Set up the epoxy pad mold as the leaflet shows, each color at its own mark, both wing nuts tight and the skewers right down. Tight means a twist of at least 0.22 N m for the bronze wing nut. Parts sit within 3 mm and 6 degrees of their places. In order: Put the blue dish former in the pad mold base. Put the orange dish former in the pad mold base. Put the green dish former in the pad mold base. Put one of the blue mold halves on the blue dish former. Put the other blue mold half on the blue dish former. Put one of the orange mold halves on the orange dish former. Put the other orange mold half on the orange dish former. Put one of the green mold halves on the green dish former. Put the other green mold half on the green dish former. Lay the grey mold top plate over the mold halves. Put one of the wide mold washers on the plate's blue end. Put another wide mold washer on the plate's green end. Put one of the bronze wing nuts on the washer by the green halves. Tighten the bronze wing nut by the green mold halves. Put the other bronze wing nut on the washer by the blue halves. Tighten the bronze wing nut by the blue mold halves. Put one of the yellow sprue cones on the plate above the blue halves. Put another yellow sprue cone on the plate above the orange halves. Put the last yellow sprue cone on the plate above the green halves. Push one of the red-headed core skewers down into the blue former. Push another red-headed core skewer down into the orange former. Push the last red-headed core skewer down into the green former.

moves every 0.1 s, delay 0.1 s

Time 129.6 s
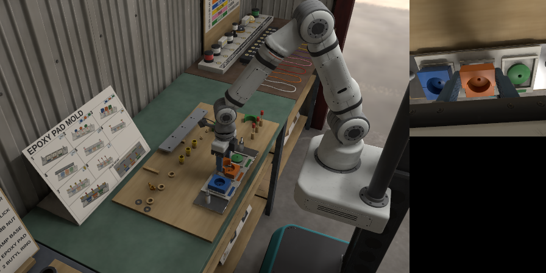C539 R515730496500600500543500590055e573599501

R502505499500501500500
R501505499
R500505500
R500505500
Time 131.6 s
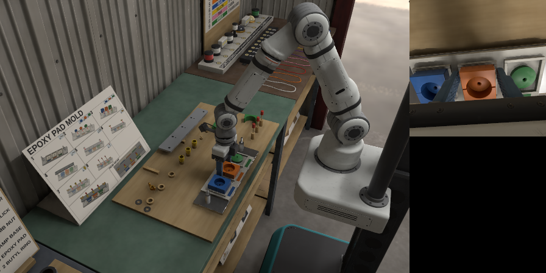C539 R515733496500600500544500590062e571600500

R499483516500499500500
R498485532500498500500
R497490544
R497496550500498500508
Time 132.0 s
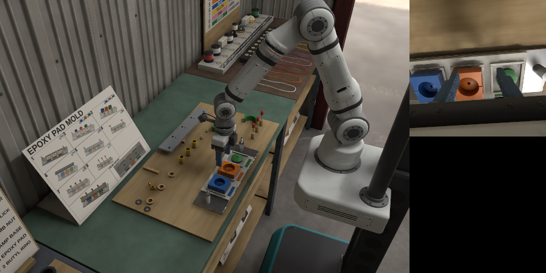C539 R514728507500600500542500591062e575598506

R497499552500498500500
R497500552500497500500
R497500552
R498500552501498500500
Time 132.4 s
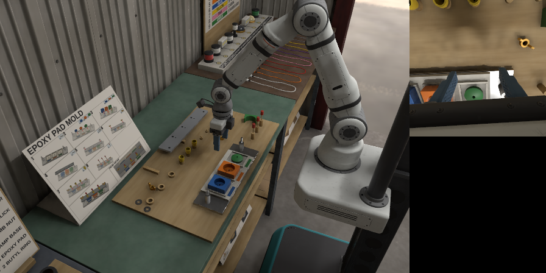C539 R513727532500600499539501592070e573599515

R497500553501497500500
R497500553
R497502552500498500500
R497503551500498500500
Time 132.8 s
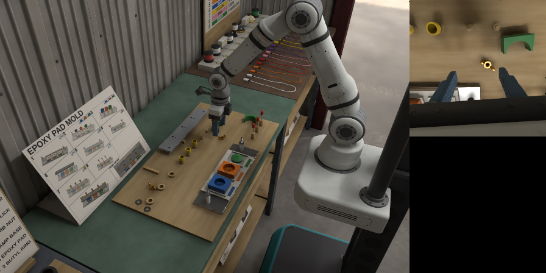C539 R511728553500600499536501593070e571602525

R497507546501497500500
R498511538
R499513523
R499511511
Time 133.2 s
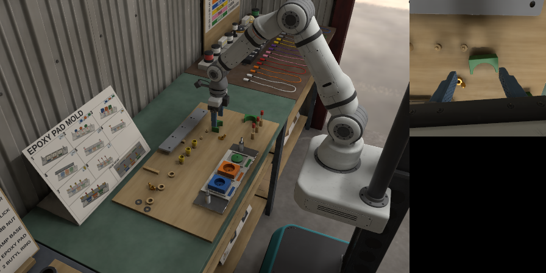C539 R510732567500600500534500594070e567607534

R500506503
hold
hold
hold
R500504501500499500500
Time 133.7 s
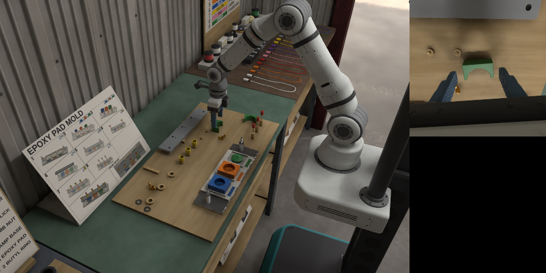C539 R510733567500600500534500594070e567608535

R500508501
R500512501
R500513500
R501511500
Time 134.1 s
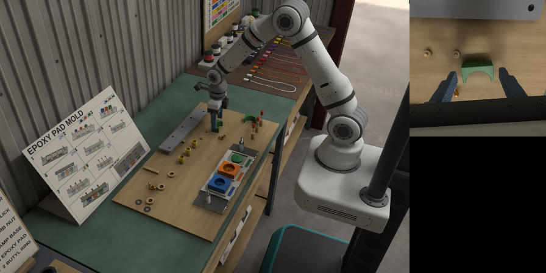C539 R510737568500600500533500594070e564610536

R500507500
R500503500
hold
hold
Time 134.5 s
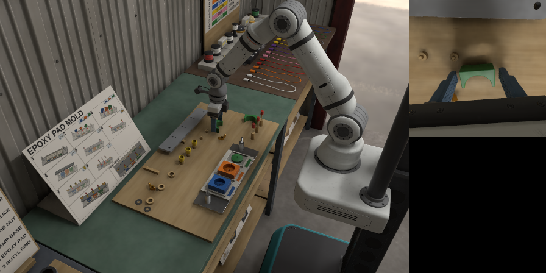C539 R510740568500600500533500594070e563611537

R500500500500500500480
hold
hold
hold
hold
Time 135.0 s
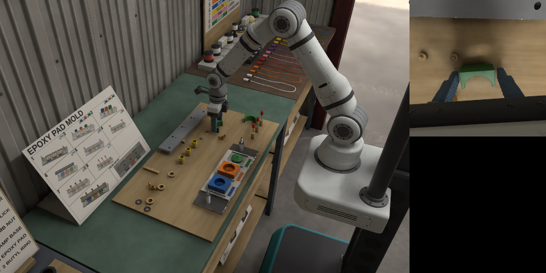C539 R510740568500600500533500594056e563611537

hold
hold
R500499500500500500494
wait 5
R501494500
R501486498
R503475490
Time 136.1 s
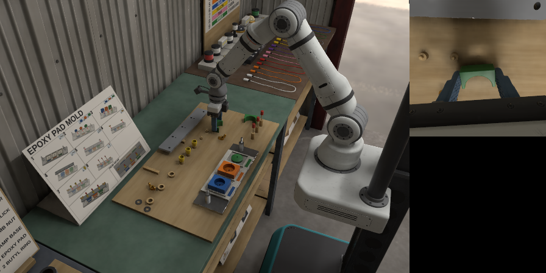C539 R510738568500600500533500594055e565610536

R505470480500501500500
R508473468500502500500
R509482459500503500500
R511491454
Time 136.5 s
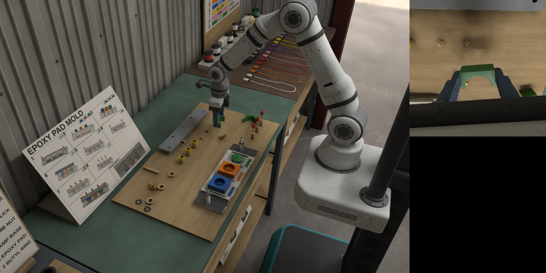C539 R513727556500600501535499594055e572602527

R512496452499502500500
R512499452499503500500
R512500452499503500500
R511500452500503500500
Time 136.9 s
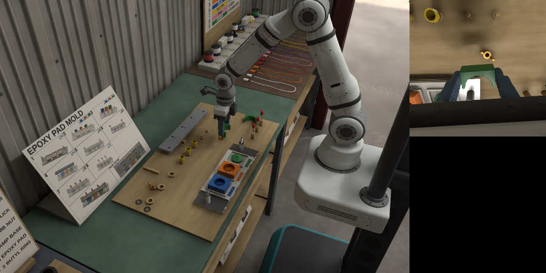C539 R518726536500600500539500592055e578598517

R511501453
R510503457499502500500
R509506464499502500500
R506508476
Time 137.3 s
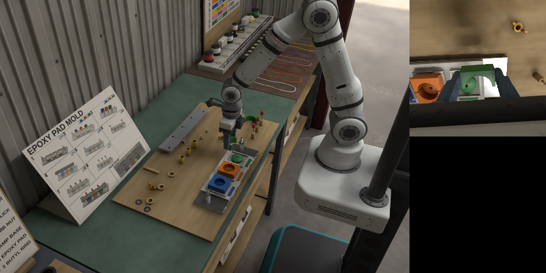C539 R523727520500600500541500591055e580596510

R504508487
R501505495
R500502499500501500500
hold
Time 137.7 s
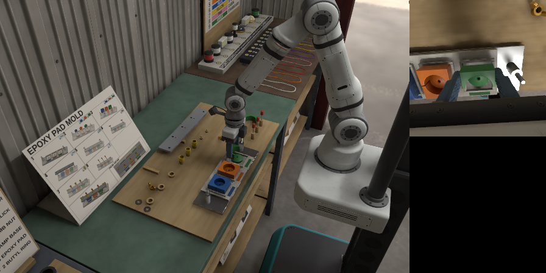C539 R524730514499600500542500591055e579596509

hold
hold
R501502500
R501504500
R501505500500501500500
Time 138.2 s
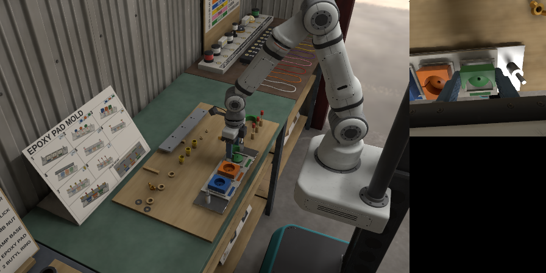C539 R524730514500600500543500590055e578597509

R501505500
R501505500
R500505500
R500504500
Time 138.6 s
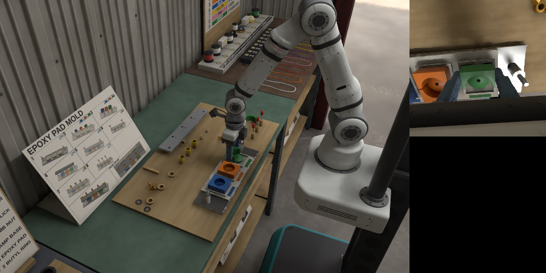C539 R524732514499600500543500590055e577597509

R500504500
R500504500
R500504500
hold
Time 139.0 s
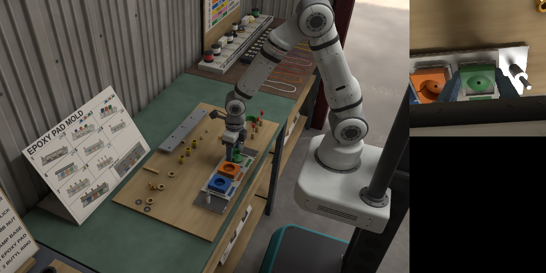C539 R524734514500600500543500590055e575598509

hold
R500500500500500500514
R500500500500500500507
hold
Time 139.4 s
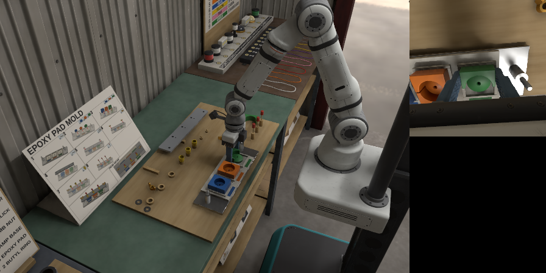C539 R524734514500600500544500590057e575598509

hold
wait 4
R500494500
R501485500
R502472503500497500500
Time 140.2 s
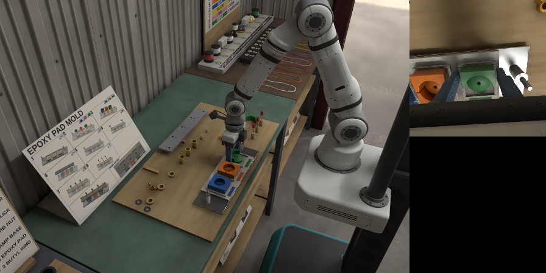C539 R524732514499600500543500590062e578597509

R503462508500493500500
R506460520500485500500
R510466531500477500508
R514478541499470499500
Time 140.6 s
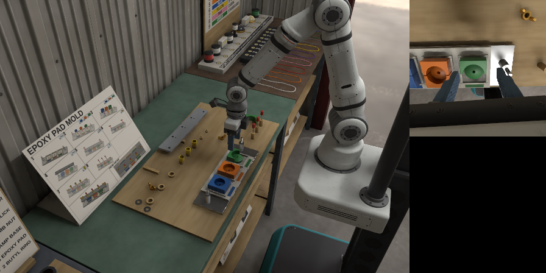C539 R527716522499600500524500597062e591592510

R516489545500466499500
R517496548500464500500
R517499548500463500500
R517500549501463500500
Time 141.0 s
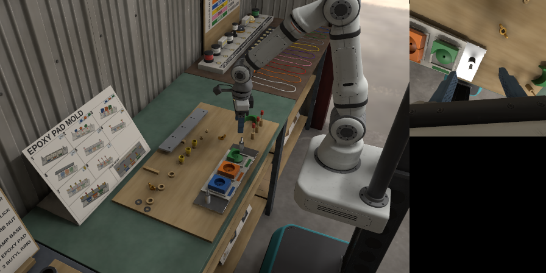C539 R533713541500600499475501597070e596591515

R517501548501464500500
R517501548501464500500
R517501549501464500500
R516504549501463500500
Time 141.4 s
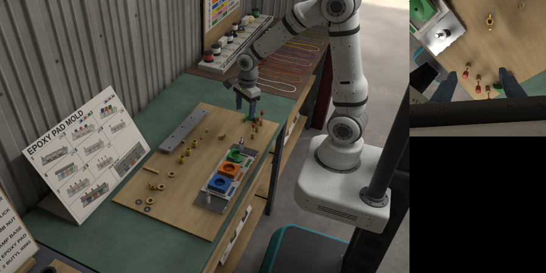C539 R540713561500600499430500571070e596592521

R516509548500464500500
R515520543500468500500
R512530536501473500500
R508537523501482500500
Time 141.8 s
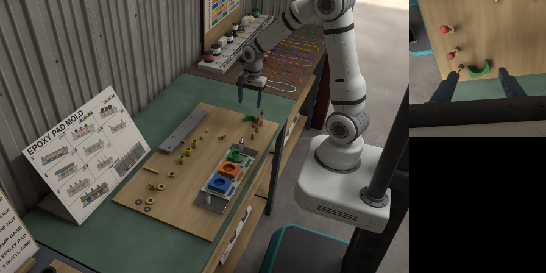C539 R545719577500600499407500537070e592596533

R504537512501490500500
R502529504
R500518501
R500509500
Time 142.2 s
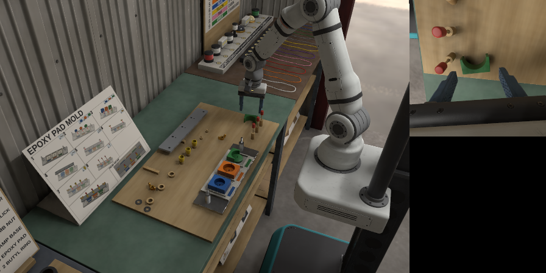C539 R547732582500600499403500524070e586600540

hold
hold
hold
R502504500500499500500
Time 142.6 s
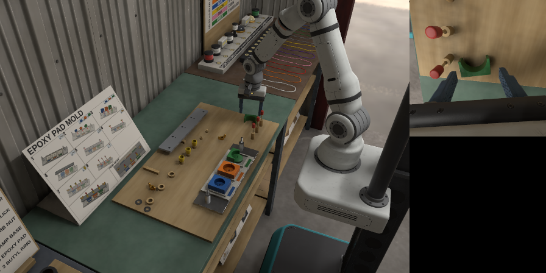C539 R547733582500600500403500525070e585601541

R503508500500497500500
R503512500500497500500
R502513501
R501511500
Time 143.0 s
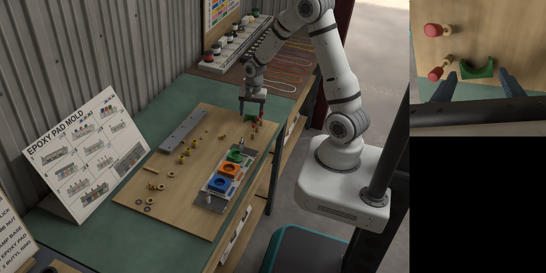C539 R548738582500600500402500521070e584603543

R500507500
R500503500
hold
hold
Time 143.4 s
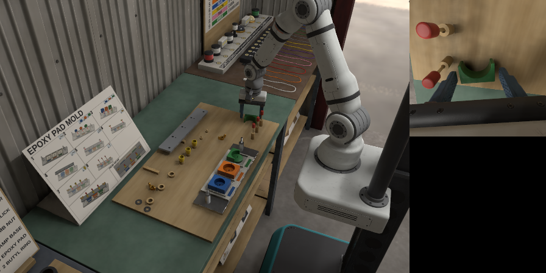C539 R548740582500600500402500521070e583604544

R500500500500499500480
hold
R500500500500500500500
hold
hold
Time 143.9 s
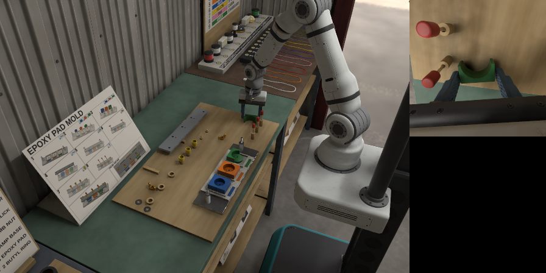C539 R548740582500600500402500521055e582604544

hold
R500499500500500500494
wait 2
R500500500
hold
R500499500
R500493500
R500484500
R500469498500501500500
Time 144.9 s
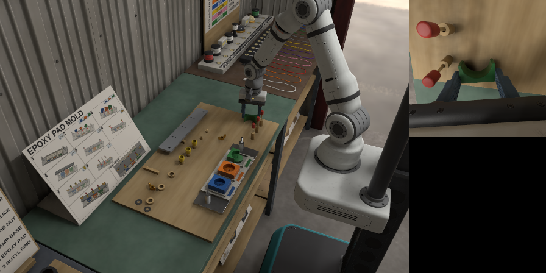C539 R548738582500600500402500521055e584602543

R499457496500503500500
R498449492500506500500
R498448487500509500500
R496452478500515500500
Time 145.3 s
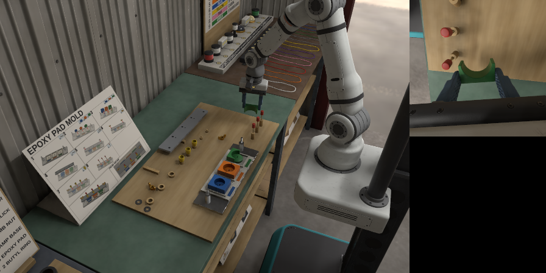C539 R547720580500600500404500527055e594594530

R494458469499522500500
R491471458499529499500
R490484451499535499500
R489494447500538500500
